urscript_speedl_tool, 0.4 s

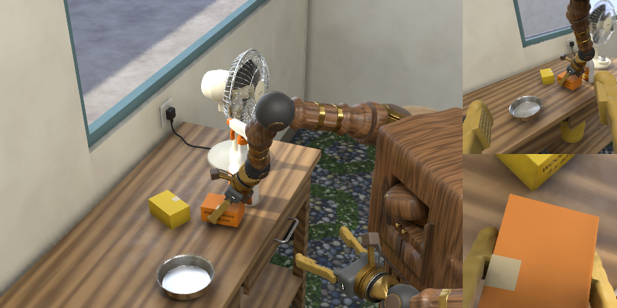R -68 1148 1523, -55 82 17, 30 0 95, 79. L 160 840 980, -56 7 83, 82 -11 56, 100. Camera 1190, -1 53 85, 100 3 0

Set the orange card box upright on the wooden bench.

speedl(in_tool([-0.014, 0.003, 0.023, -0.02, 0.00, 0.02]), a=5) # right
rq_move(107) # right
speedl(in_tool([0.000, 0.000, 0.000, 0.00, 0.00, 0.00]), a=5) # left
rq_move(0) # left
